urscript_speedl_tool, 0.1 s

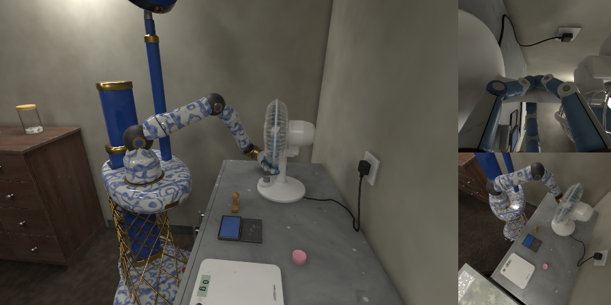R 234 452 899, 57 4 -82, -39 -87 -31, 17, tips 0 -6 145, 4 2 146, -36 14 146. Camera 1350, 0 38 92, 100 1 0

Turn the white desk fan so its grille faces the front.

speedl(in_tool([-0.001, 0.001, 0.001, 0.00, 0.00, 0.00]), a=5)
rq_move(203)
set_thumb([0.000, 0.000, 0.000])
set_index([0.000, 0.000, 0.000])
set_middle([0.000, 0.000, 0.000])
